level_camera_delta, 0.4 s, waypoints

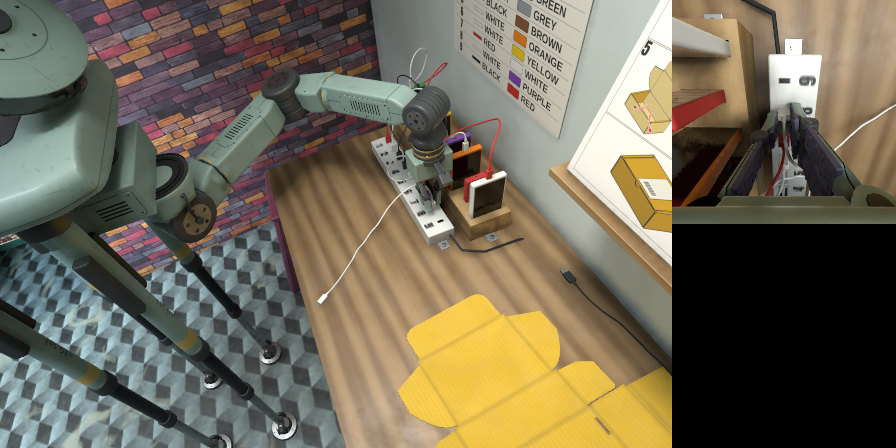R 72 733 661, 1 100 0, -96 0 -30, 14. Base. Camera 798, -16 75 64, 98 20 0

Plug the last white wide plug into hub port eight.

R500498500500500500513 B500500500
